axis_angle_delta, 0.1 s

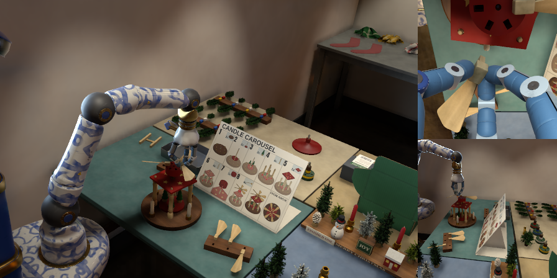R 510 -105 1005, 0 0 -100, 87 -49 0, 7, tips 0 -23 146, 6 2 147, -5 2 147. Base. Camera -565 -992 1937, 69 51 -51, 63 -77 9

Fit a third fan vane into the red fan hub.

position: 0.6 2.4 0.8; rotation: -0.01 0.02 1.00 2.7; gripper: 0.7; thumb: 0.0 0.8 -0.3; index: -1.3 -0.6 -0.8; middle: 1.3 -0.7 -0.8
base: 0.0 0.0 0.0
